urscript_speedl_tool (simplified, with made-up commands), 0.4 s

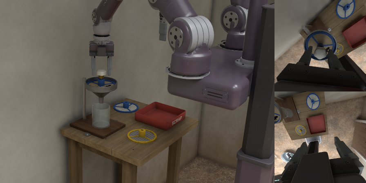R 149 368 1644, 0 100 1, 57 0 82, 94. L -126 498 1514, -1 100 0, 99 1 11, 52. Base. Camera 746, 1 36 93, 100 -4 0

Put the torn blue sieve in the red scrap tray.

right: speedl(in_tool([0.001, 0.000, 0.000, 0.00, 0.00, 0.00]), a=5)
right: rq_move(0)
left: speedl(in_tool([-0.001, 0.001, 0.003, -0.01, 0.01, 2.11]), a=5)
left: rq_move(114)
set_base([0.000, 0.000, 0.000])
